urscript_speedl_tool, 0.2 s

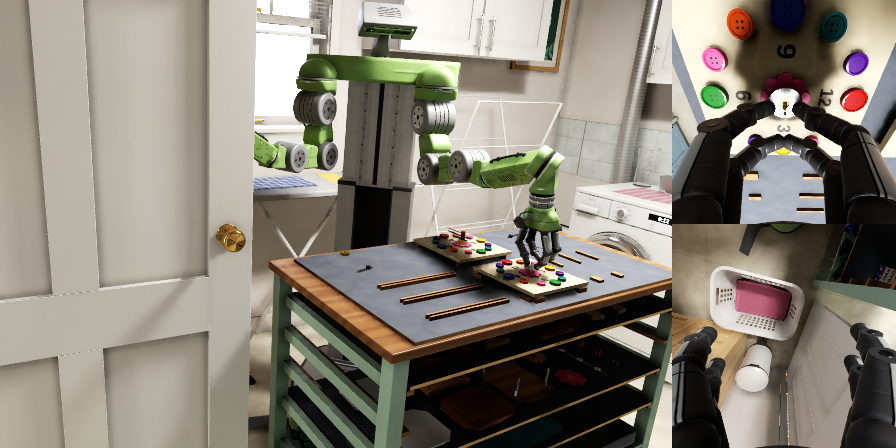R -296 442 1591, 0 100 0, 72 0 -69, 126, tips 18 -74 147, 18 74 147, -18 74 147, -18 -74 147. L 542 455 1366, 10 99 7, -52 0 86, 16, tips 18 15 147, 18 -16 147, -18 -6 142, -18 6 142. Base. Camera 522, 2 27 96, 100 -6 0

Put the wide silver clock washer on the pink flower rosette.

speedl(in_tool([0.000, 0.000, 0.000, 0.00, 0.00, 0.00]), a=5) # right
rq_move(0) # right
set_thumb([0.000, 0.000, 0.000]) # right
set_index([0.000, 0.000, 0.000]) # right
set_middle([0.000, 0.000, 0.000]) # right
set_ring([0.000, 0.000, 0.000]) # right
speedl(in_tool([0.001, -0.002, 0.010, 0.00, 0.00, 0.00]), a=5) # left
rq_move(253) # left
set_thumb([0.000, 0.000, 0.000]) # left
set_index([0.000, 0.000, 0.000]) # left
set_middle([0.000, 0.000, 0.000]) # left
set_ring([0.000, 0.000, 0.000]) # left
set_base([0.000, 0.000, 0.00])
